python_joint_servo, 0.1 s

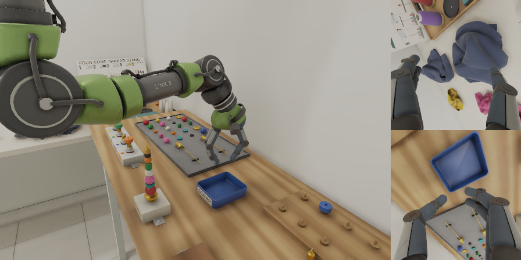R joints 21 -11 105 -24 -63 -140, 401 -384 87, -2 3 -100, -55 83 4, 33, tips 0 -25 145, 12 24 147, -12 25 147. L joints 28 8 94 -6 -108 -8, 520 466 149, 49 27 -83, -80 -25 -55, 126, tips 0 75 145, 12 -74 147, -12 -74 147. Torso joints 812. Base. Camera -157 -542 419, 84 37 -40, 41 -91 1
right.servo_j([0.369, -0.200, 1.835, -0.414, -1.107, -2.439])
right.gripper.move(0.033)
right.move_thumb(0.000, -0.025, 0.145)
right.move_index(0.012, 0.024, 0.147)
right.move_middle(-0.012, 0.025, 0.147)
left.servo_j([0.483, 0.147, 1.635, -0.111, -1.878, -0.141])
left.gripper.move(0.126)
left.move_thumb(0.000, 0.075, 0.145)
left.move_index(0.012, -0.074, 0.147)
left.move_middle(-0.012, -0.074, 0.147)
torso.move(0.812)
base.move(0.000, 0.000, 0.000)

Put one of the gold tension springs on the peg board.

right.servo_j([0.174, -0.232, 1.882, -0.454, -1.178, -2.328])
right.gripper.move(0.032)
right.move_thumb(0.000, -0.025, 0.146)
